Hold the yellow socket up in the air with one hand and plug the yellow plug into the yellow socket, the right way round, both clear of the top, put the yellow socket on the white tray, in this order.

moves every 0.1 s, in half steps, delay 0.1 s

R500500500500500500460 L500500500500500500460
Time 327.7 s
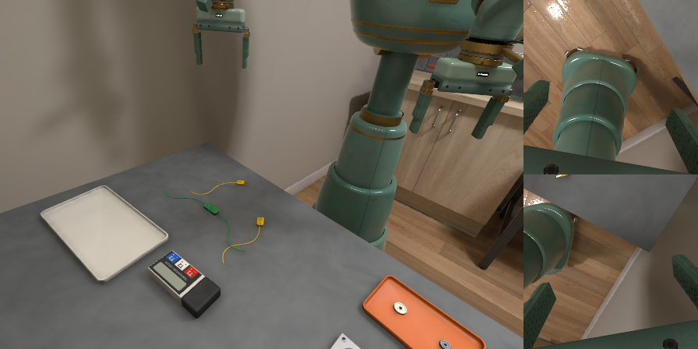C534 R474543442500600501400500509110e460418456 L589552369500600500400500509110e642501419

R503500488500500500460 L499500497498506499460
R506498469500500500460 L495500496496516500460
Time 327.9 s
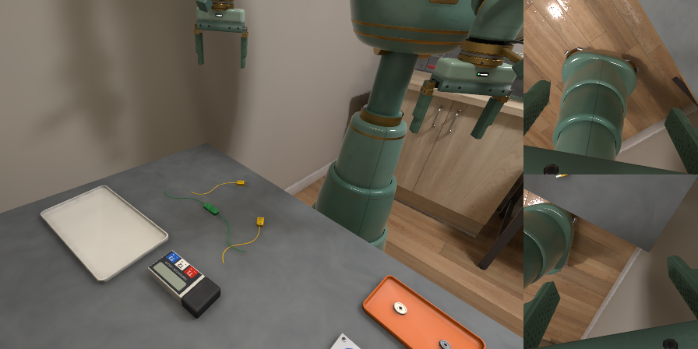C534 R474543442500600501400500509086e460418456 L589552369500600500400500510092e642501419

R507498452500500500466 L493500492493524501461
R508498440 L490498489492530503500
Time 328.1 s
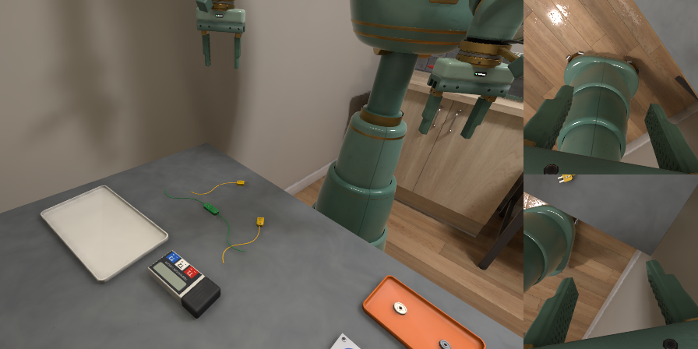C534 R475543438500600501400500509049e460419455 L588552369500600498401500516054e642501419

R509500434 L488498488491534505500
R510500432 L488498488489534504500
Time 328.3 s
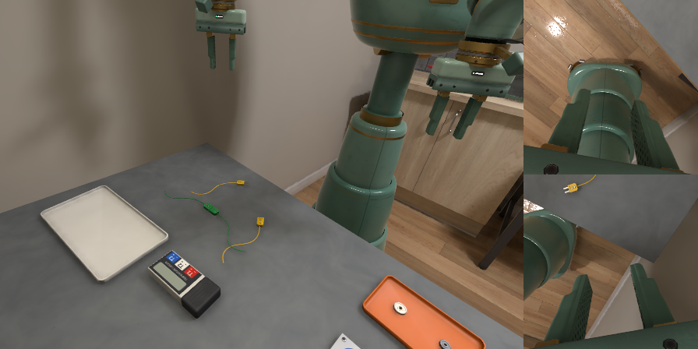C534 R475543431500600501400500509037e459420454 L587552367498600495404500528038e643501417

R510498432 L490500489489534504500
R510498432 L487500490491534505500
